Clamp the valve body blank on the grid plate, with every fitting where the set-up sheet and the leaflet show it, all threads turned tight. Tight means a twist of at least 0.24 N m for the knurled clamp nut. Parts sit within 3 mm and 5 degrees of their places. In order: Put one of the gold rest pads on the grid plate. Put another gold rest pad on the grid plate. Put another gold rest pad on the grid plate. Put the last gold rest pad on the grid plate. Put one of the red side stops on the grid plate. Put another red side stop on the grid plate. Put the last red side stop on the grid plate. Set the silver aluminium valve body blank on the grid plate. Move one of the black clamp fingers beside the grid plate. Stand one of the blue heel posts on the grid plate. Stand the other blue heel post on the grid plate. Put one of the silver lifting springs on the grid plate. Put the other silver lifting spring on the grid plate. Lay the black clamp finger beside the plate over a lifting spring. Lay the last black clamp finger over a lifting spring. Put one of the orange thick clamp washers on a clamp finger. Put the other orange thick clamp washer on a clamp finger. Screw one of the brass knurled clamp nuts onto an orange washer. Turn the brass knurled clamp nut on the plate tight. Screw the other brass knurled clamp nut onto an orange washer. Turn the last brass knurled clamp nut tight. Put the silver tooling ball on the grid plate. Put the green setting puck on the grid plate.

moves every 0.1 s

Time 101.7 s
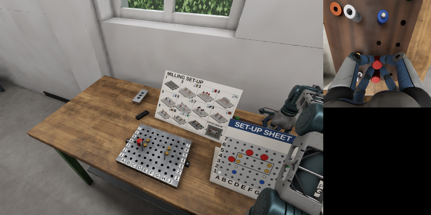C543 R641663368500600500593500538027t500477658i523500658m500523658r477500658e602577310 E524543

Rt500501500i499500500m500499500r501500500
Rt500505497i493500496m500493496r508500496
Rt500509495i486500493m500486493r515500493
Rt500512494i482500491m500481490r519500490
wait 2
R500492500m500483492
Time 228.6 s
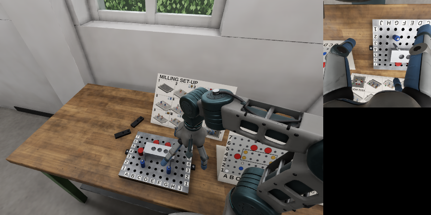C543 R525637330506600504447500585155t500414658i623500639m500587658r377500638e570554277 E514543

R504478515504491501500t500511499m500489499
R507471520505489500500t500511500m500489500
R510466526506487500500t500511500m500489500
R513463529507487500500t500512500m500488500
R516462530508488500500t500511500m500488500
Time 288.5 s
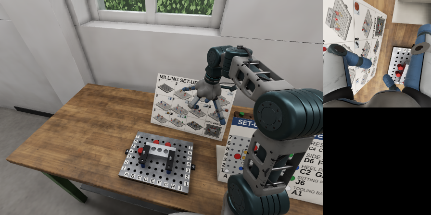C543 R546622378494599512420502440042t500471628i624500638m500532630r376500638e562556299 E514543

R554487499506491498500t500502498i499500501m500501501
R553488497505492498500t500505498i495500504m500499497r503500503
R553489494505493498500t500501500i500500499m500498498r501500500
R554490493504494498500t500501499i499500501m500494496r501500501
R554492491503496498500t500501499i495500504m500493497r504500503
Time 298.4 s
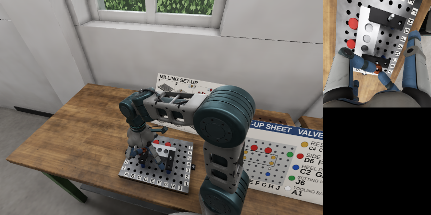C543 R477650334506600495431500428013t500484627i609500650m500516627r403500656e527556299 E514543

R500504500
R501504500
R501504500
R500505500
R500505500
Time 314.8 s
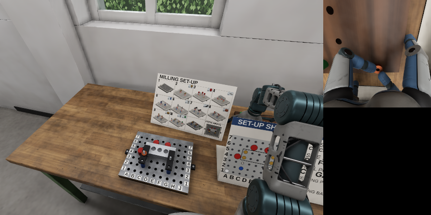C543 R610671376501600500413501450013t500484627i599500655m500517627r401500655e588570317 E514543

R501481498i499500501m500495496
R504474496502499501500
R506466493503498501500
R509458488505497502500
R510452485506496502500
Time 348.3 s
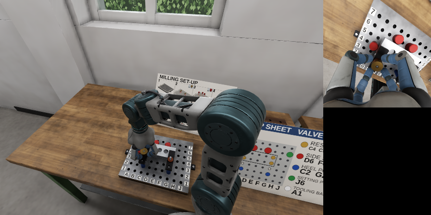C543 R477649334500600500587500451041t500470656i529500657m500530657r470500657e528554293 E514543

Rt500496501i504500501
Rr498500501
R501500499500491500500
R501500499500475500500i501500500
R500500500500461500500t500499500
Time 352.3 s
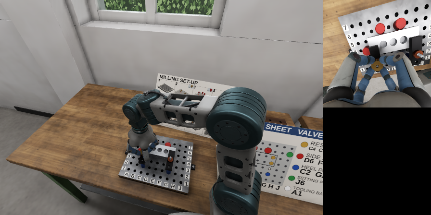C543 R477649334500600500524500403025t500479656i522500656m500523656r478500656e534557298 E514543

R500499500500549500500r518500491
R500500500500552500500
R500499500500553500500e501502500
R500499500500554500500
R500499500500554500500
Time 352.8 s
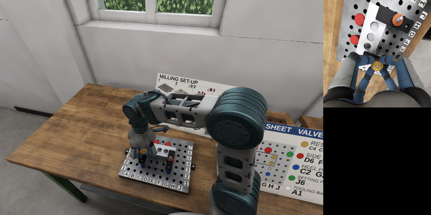C543 R477649334500600500433500426025t500479656i522500656m500523656r478500656e534557298 E514543

R499500500500554500500
R499500500500554500500
R499499500500554500500
R499499501500553500500
R499500501500553500500
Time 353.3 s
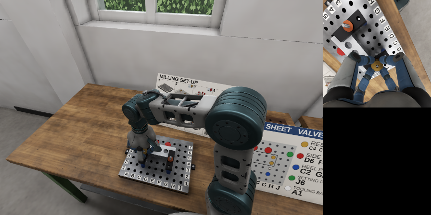C543 R477649334501600500401501516025t500478656i522500656m500522656r478500656e533556298 E514543

R499500501500554501500
R499499501500554501500
R499499501500554500500
R499500501500554500500
R500500501500554500500
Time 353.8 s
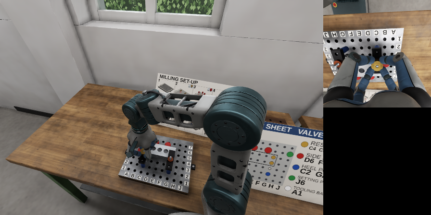C543 R477649334500600500461500592025t500478656i522500656m500522656r478500656e532556297 E514543

R500500501501554500500
R500500501501554500500
R500499501500554501500e501499500
R500500501500553501500
R500500501500553500500
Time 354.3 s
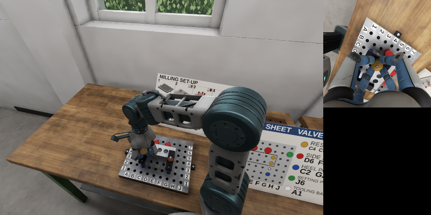C543 R477650334500600500556500583025t500478656i522500656m500522656r478500656e531555296 E514543

R500500501500554500500
R500500501500554500500
R500500501500554500500
R500500501500554500500
R500500501501554500500
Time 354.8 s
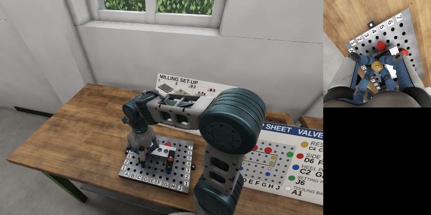C543 R477650334500600500600500498025t500478656i522500656m500522656r478500656e529555294 E514543

R500500500501548500500t500504498i491500496m500491496r510500496
R500500500500537500500t500499500i500500499m500499500r499500500e500500499
R500500500500523500500t500498500i502500500m500502500r498500500
R500500500500510500500t500496500i504500500m500504500r496500500
R500500500t500492500i508500500m500507500r493500500
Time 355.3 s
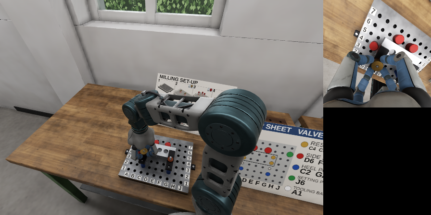C543 R477649334500600500587500452032t500475656i525500656m500526657r474500657e529554293 E514543

Rt500492501i508500501m500509500r492500500
Rm500506501r494500501
Ri503500501
R500500500500497500500t500499501
R500500500500484500500i501500500
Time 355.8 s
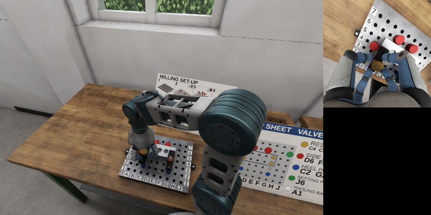C543 R477649334500600500590500456047t500468657i532500657m500533658r467500658e529554293 E514543

R500500500500468500500
R500500500500456500500
R500499500500450500500
R500499500500448500500
R501500500500448500500
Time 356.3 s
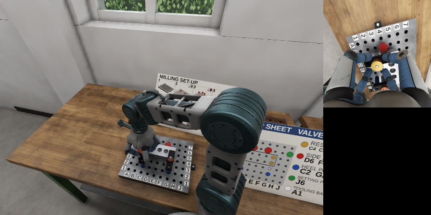C543 R477649334500600500592500539047t500467658i533500657m500533658r467500658e530555295 E514543

R501500500500448500500
R500500500500448500500
R500500500500447500500
R500500500500447500500
R500500500500448500500
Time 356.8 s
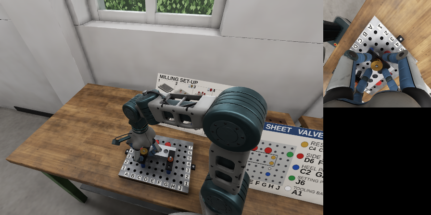C543 R477649334500600500519500598047t500467658i533500657m500533658r467500658e531555296 E514543

R500500500500448500500
R500500500500448500500
R500500500500448499500
R500500500500448499500
R500500500500448500500
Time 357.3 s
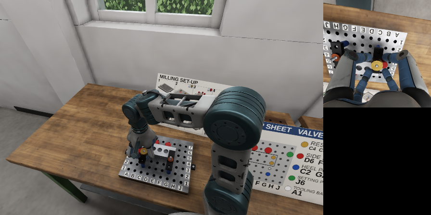C543 R477649334500600500430500571047t500467658i533500657m500533658r467500658e532556297 E514543

R500500500500447500500
R500500500500447500500
R500500500500448500500
R501500500500448500500
R500499500500448500500
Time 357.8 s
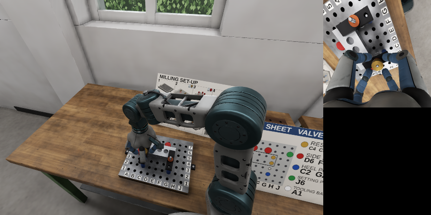C543 R477650334500600500402500481047t500467658i533500657m500533658r467500658e533556298 E514543

R500499500500448500500
R500500499500448500500
R501500499500448500500
R500500500501448500500
R500500500501447500500
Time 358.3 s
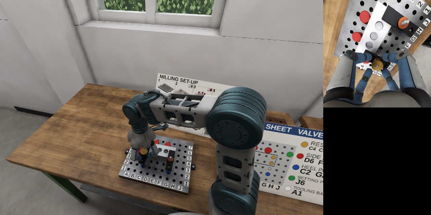C543 R477649334500600500460500408047t500467658i533500657m500533658r467500658e533557298 E514543

R500500500500447500500
R500500500500450500500t500506500i495500500m500494500r506500500
R500500500500459500500t500502499i499500499m500498499r502500499
R500500500500470500500t500506498i492500498m500491497r509500497
R500500500500483500500t500505500i496500500m500495500r505500500
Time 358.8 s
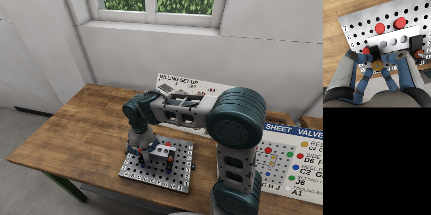C543 R477649334500600500533500406036t500473656i528500656m500527656r473500656e534557298 E514543

Rt500503501i492500501m500497501r503500501
Rt500502501i498500501m500498501r502500501
Rt500504501i497500501m500496501r504500501
Rt500503499i497500499m500496499r504500499
Rt500506496i489500495m500490495r510500495
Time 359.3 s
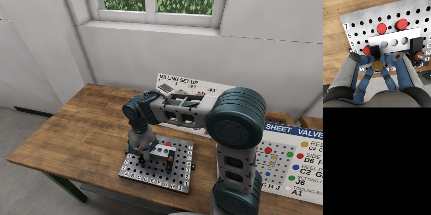C543 R477649334500600500535500406028t500477657i524500657m500524658r477500657e534557298 E514543

R500500500500506500500t500509495i484500492m500485492r515500492
R501500500500522500500
R501499500500537500500m500486493
R500499500500546500500t500509496i483500492m500484492r515500492
R500499500500550500500
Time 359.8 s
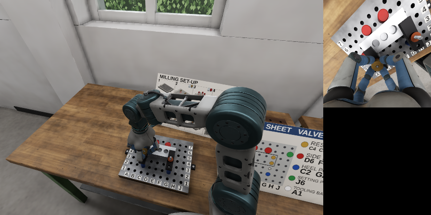C543 R477650334500600500479500402025t500479656i522500656m500522656r479500656e533557298 E514543

R500499500500552500500
R500499500500552500500
R500499500500552500500
R500499500500552500500e501501501
R500499500500552500500
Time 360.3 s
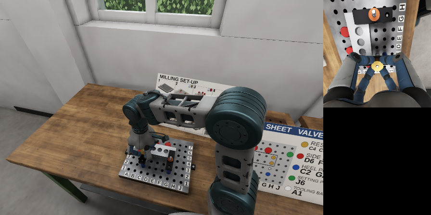C543 R477650334500600500408500462025t500479656i522500656m500522656r479500656e533557298 E514543

R500499500500552500500
R500499500500553500500
R500499500500553500500
R500499500500552501500
R500499500500552500500
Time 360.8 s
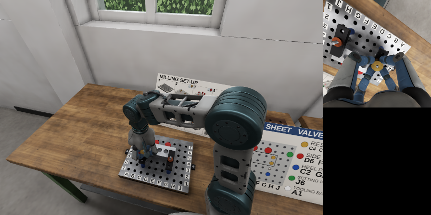C543 R477650334500600500417500555025t500479656i522500656m500522656r479500656e533556297 E514543

R500499500500552500500
R499499501500552500500
R500499501500552500500
R500499501500552500500
R500499501501552500500
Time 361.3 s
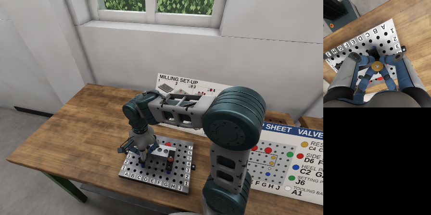C543 R477650334500600500498500600025t500478656i522500656m500522656r478500656e531556297 E514543

R500499501501553500500
R500499501500553501500
R500499501500552501500
R500499501500552500500e500500500
R500499501500552500500
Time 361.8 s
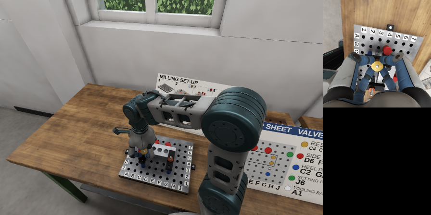C543 R477650334500600500581500558025t500479656i522500656m500522656r478500656e531555296 E514543

R500499501500552500500
R500499501500553500500
R500499501501553500500
R500499501501548500500t500505498i489500495m500490496r510500496
R500499501500538500500t500501499i498500499m500498499r502500499
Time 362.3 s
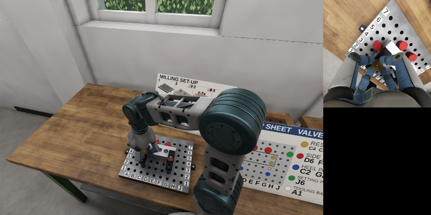C543 R477650334500600500595500470025t500478656i522500657m500523657r478500656e529555294 E514543

R500499501500526500500t500498500i502500500m500502500r498500500
R501499501500513500500t500496500i504500500m500503500r496500500
R501500500500504500500t500492500i508500500m500507500r493500500
Rt500492501i508500500m500508500r492500500
R500500500t500494501
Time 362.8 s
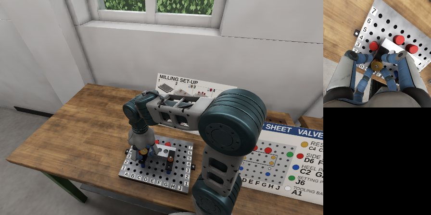C543 R477650334500600500589500454042t500469657i530500657m500531657r469500657e529554293 E514543

Rt500497501i504500501r497500501
R500500500500494500500m500501501
R500500500500478500500
R500500500500463500500
R500500499500454500500t500499500
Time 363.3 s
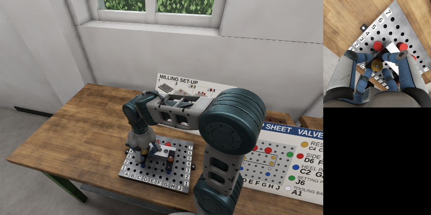C543 R477650334500600500600500490046t500468657i533500658m500533658r468500658e529555294 E514543

R500500500500450500500r499500500
R500500500500448500500
R501500500500447500500
R500499500500447500500
R500499500500448500500
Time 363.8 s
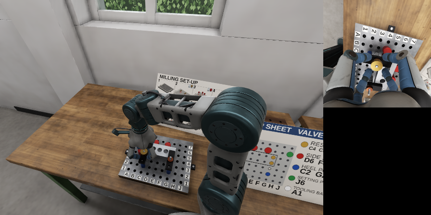C543 R477650334500600500564500577047t500467657i533500658m500533658r467500658e530555296 E514543

R500500500500448500500
R501500500500447500500
R501500500500447500500
R500500500500448500500
R500500500500448500500
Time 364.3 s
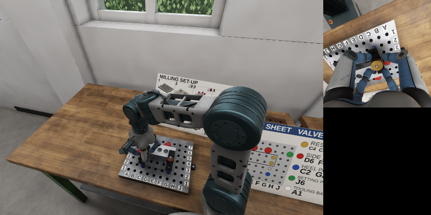C543 R477650334500600500472500596047t500467657i533500658m500533658r467500658e532556297 E514543

R500500500500448499500
R500500500500447499500
R500500500500447500500
R500500500500448500500
R500500500500448500500
